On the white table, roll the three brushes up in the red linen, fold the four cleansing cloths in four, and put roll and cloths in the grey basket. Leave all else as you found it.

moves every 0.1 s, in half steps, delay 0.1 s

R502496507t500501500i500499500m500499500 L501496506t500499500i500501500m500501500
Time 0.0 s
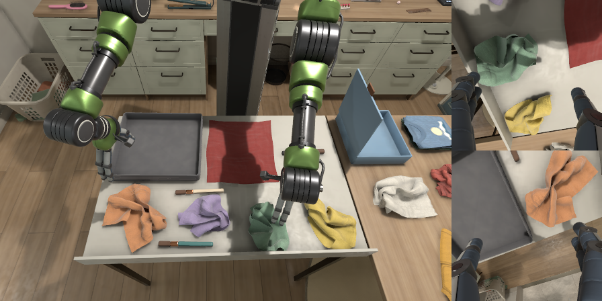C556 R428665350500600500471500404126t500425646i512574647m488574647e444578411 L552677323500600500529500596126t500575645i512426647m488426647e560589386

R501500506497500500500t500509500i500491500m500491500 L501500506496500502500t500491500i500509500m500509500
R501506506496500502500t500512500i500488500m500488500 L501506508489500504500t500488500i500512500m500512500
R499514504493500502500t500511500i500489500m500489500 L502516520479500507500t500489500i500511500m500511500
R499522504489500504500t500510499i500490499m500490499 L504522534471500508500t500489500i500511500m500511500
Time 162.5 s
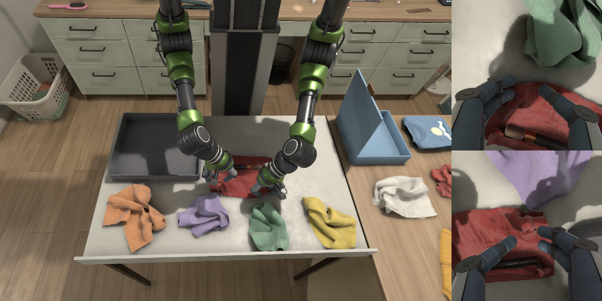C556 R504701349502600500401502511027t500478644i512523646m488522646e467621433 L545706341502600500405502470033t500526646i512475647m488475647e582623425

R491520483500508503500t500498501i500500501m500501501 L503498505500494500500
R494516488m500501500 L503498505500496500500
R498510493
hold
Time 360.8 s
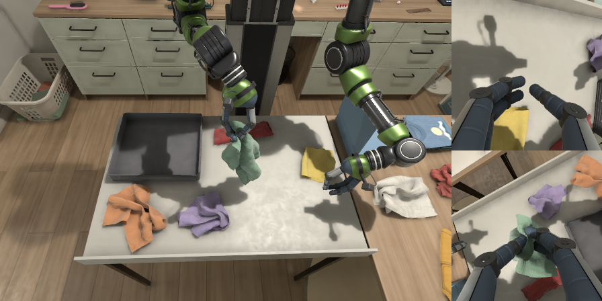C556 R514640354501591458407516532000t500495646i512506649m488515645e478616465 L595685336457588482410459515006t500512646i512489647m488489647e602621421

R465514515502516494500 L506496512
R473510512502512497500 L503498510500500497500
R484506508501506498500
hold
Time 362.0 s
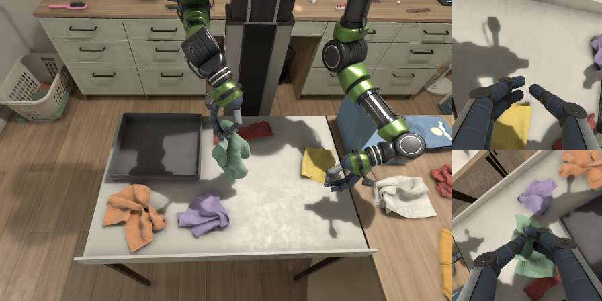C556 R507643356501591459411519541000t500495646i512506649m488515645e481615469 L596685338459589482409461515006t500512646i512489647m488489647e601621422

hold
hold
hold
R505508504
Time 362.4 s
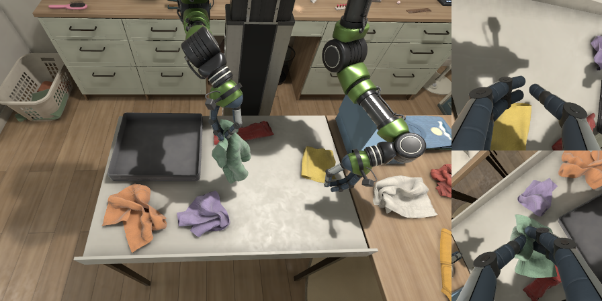C556 R508643356501591459411519540000t500495646i512506649m488515645e481615469 L596685338459589482409461515006t500512646i512489647m488489647e601621422

R510518503
R518532504
R523540503
R529546502
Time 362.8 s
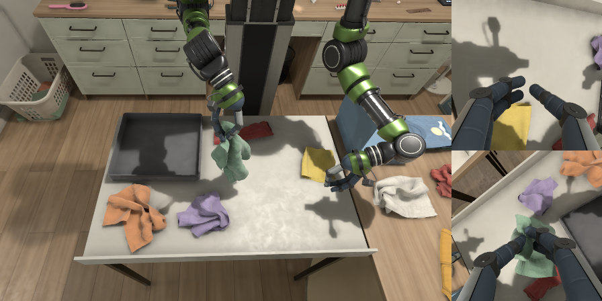C556 R509645356501591459411519540000t500495646i512506649m488515645e480614469 L596685338459589482409461515006t500512646i512489647m488489647e601621422

R533544503
R539542503
R542538502501500498500
R546536503503500500500
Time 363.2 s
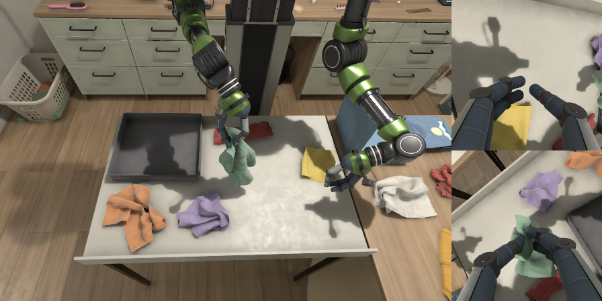C556 R514652356501591460411519541000t500495646i512506649m488515645e475614469 L596685338459589482409461515006t500512646i512489647m488489647e601621422

R546532503504500498500
R547532505506500499500
R547530505
R547530505506500499500
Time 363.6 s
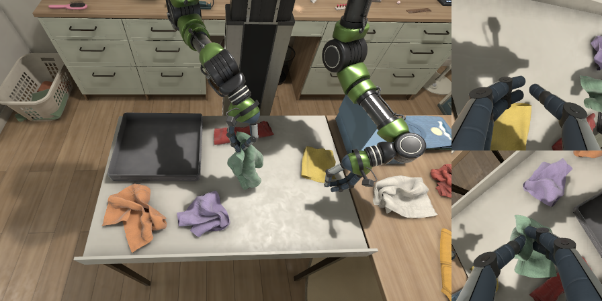C556 R522659356501592462411518541000t500495646i512506649m488515645e471616463 L596685338459589482409461515006t500512646i512489647m488489647e601621422

R547530505506500499500
R547532505506500499500
R547534505506500499500
R545536505506498499500
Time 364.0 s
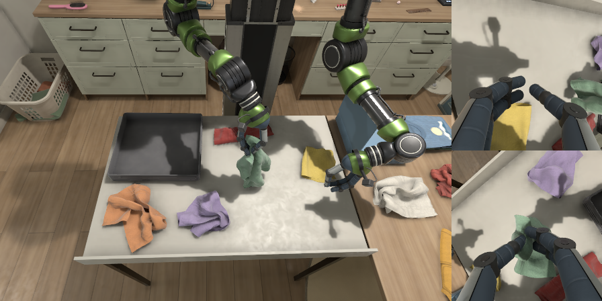C556 R530664357501594465411517542000t500495646i512506649m488515645e470618457 L596685338459589482409461515006t500512646i512489647m488489647e601621422

R543536504504498501500
R542536502504498501500
R540538504506496502500
R540540504507496501500
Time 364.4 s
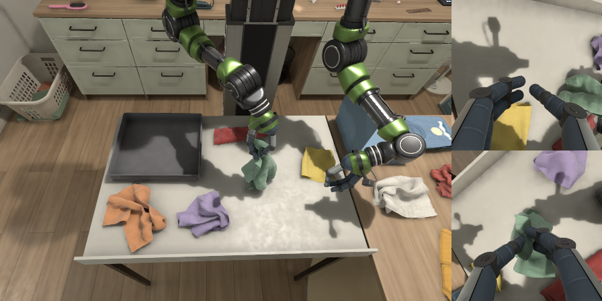C556 R537670357501594467410515542000t500495646i512506649m488515645e470619453 L596685338459589482409461515006t500512646i512489647m488489647e601621422

R540540504507494501500
R540540504506492502500
R539540503506492502500
R539542503506492502500
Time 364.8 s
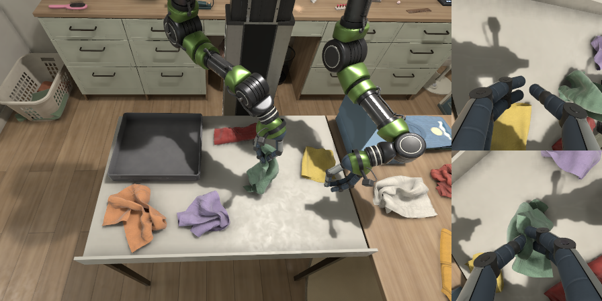C556 R544677357501596471409512539000t500495646i512506649m488515645e473621446 L596685338459589482409461515006t500512646i512489647m488489647e601621422

R536542503507492501500
R536544503507492501500
R536544503506490502500
R536544503508490503500
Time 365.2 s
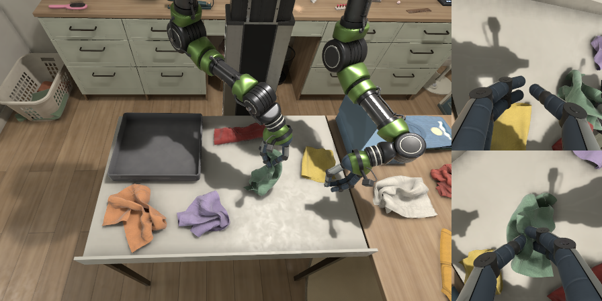C556 R550684357501597475407510535000t500495646i512506649m488515645e477622441 L596685338459589482409461515006t500512646i512489647m488489647e601621422

R536544503508488503500
R534544502509486502500
R534544502509484502500
R534544502509484502500
